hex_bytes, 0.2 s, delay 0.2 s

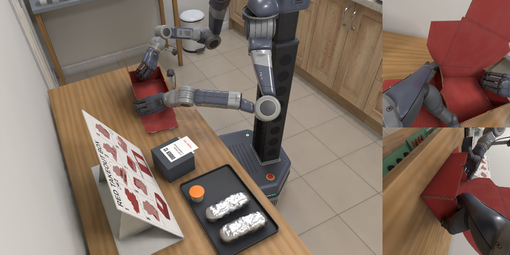R -297 880 1340, -71 69 -11, 18 3 -98, 5, tips 16 37 123, 20 57 123, 4 59 123, -12 60 122, -28 62 109. L -218 860 1139, -19 54 82, 96 -9 28, 96, tips 18 37 106, 21 -130 107, 4 -130 108, -13 -131 104, -31 -125 84. Base. Camera 916, -4 67 74, 100 6 0

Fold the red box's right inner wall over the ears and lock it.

7FD7FB7E06B080580CFFF7FF8187F88037D47F57FD7D07F58067D37EF8017DB800800800800800800800000800800800800800800800800800800800800800800800800800800
